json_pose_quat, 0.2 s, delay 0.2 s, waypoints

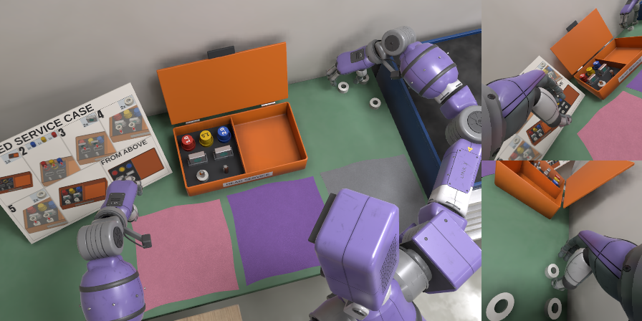R 573 -442 46, 8 -7 -99, 65 76 0, 48, tips 15 15 124, 24 78 125, 6 78 126, -10 40 66. L 590 258 203, 13 -12 -98, -75 64 -18, 37, tips 15 -20 124, 21 -73 126, 4 -73 125, -12 -73 121. Base. Camera 114 297 1300, 33 -25 -91, -64 -77 -3
{"right": {"position": [0.573, -0.442, 0.046], "rotation": [0.051, 0.345, 0.937, -0.017], "gripper": 0.048, "thumb": [0.015, 0.015, 0.124], "index": [0.024, 0.078, 0.125], "middle": [0.006, 0.078, 0.126], "ring": [-0.010, 0.040, 0.066]}, "left": {"position": [0.590, 0.258, 0.203], "rotation": [0.036, -0.418, 0.904, -0.080], "gripper": 0.037, "thumb": [0.015, -0.020, 0.124], "index": [0.021, -0.073, 0.126], "middle": [0.004, -0.073, 0.125], "ring": [-0.012, -0.073, 0.121]}, "base": [0.000, 0.000, 0.000]}

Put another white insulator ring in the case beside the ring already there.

{"right": {"position": [0.572, -0.442, 0.034], "middle": [0.006, 0.079, 0.126]}, "left": {"position": [0.590, 0.258, 0.202], "rotation": [0.035, -0.418, 0.904, -0.080], "gripper": 0.038}}
